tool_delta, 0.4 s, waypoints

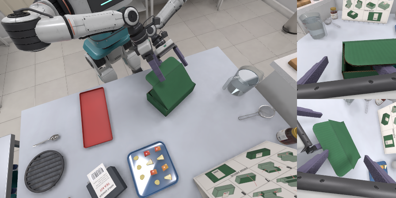R 33 520 423, 45 86 -25, 11 -33 -94, 118. L 147 627 511, 59 54 -60, -68 -6 -73, 124. Base. Camera 1496, -3 88 47, 100 4 0

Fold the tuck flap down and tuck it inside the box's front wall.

R500501501499500500499 L498475454507501501500 B500500500
